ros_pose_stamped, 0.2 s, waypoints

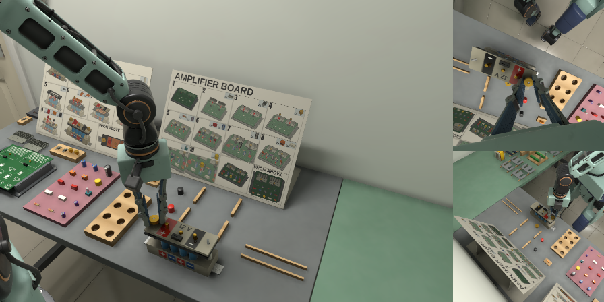R 353 127 106, 0 0 -100, -85 53 0, 21. Base. Camera 81 -350 675, 58 55 -59, 70 -72 2
pose: {position: {x: 0.3530, y: 0.1267, z: 0.1065}, orientation: {x: -0.483, y: 0.876, z: -0.002, w: 0.001}}
gripper: {position: 0.0215}
base: {forward: 0.0000, left: 0.0000, turn_left: 0.000}

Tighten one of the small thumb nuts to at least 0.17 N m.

pose: {position: {x: 0.3526, y: 0.1267, z: 0.1078}, orientation: {x: -0.484, y: 0.875, z: -0.002, w: 0.001}}
gripper: {position: 0.0345}
